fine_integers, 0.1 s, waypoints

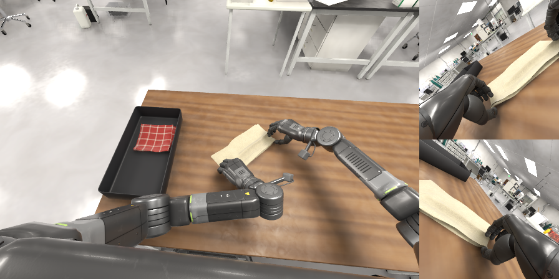R 543 -220 26, 24 24 -94, 65 68 34, 25, tips 15 27 124, 21 66 125, 4 66 125, -13 67 122, -27 69 109. L 364 -49 28, 27 20 -94, -76 -55 -34, 24, tips 15 -27 124, 21 -66 125, 4 -66 125, -12 -67 122, -28 -69 109. Base. Head 6 54. Camera 65 4 650, 58 6 -81, 10 -100 0
54278,-22049,2625,11026,27592,4803,2468,1522,2665,12405,2075,6634,12503,425,6631,12505,-1261,6686,12180,-2720,6862,10914,36385,-4903,2778,-25175,12839,-2206,2448,1519,-2681,12425,2086,-6638,12541,378,-6620,12520,-1224,-6655,12188,-2782,-6907,10923,0,0,0,1000,9479

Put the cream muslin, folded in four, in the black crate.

54297,-22043,2613,11022,27593,4800,2417,1522,2713,12406,2088,6630,12478,430,6611,12508,-1284,6638,12137,-2702,6855,10910,36403,-4905,2763,-25174,12843,-2208,2414,1515,-2697,12425,2081,-6613,12537,375,-6608,12523,-1222,-6694,12207,-2841,-6878,10984,-81,57,4,1001,9471
